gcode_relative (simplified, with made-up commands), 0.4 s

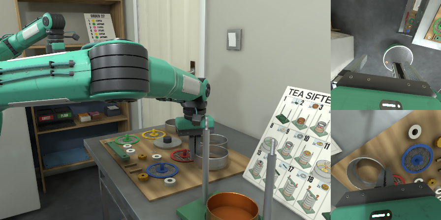R 648 -353 53, 1 0 -100, -92 39 -1, 3. L 390 308 274, 0 0 -100, 0 -100 0, 110. Base. Camera 164 -1005 419, 49 83 -26, 86 -51 -2

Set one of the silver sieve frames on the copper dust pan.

T1 G91 G1 X-3.3 Y-14.0 Z82.0 A0.0 B0.1 C0.4 S0.0
T2 G91 G1 X-0.3 Y0.2 Z0.0
